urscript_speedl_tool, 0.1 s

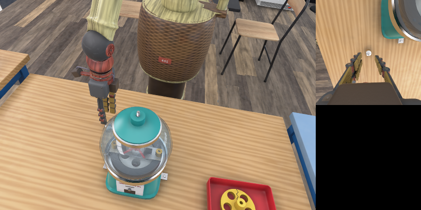R -125 611 517, 1 100 0, -20 0 -98, 44. Base. Camera 1422, 7 73 68, 100 -9 0

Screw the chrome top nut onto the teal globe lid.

speedl(in_tool([0.001, 0.000, 0.085, 0.00, 0.00, 0.00]), a=5)
rq_move(170)
set_base([0.000, 0.000, 0.00])
